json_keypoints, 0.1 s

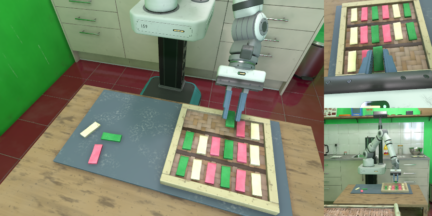R 579 366 845, 70 3 -71, 5 -100 1, 21. Camera 955 308 1242, -64 -23 -73, -31 95 -2
{"arm": {"points": [495.4, 362.5, 931.0, 578.4, 386.6, 845.3, 580.3, 345.3, 845.5]}}

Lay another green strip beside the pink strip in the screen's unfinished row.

{"arm": {"points": [497.2, 361.7, 916.2, 580.3, 383.8, 830.4, 582.0, 346.4, 830.6]}}
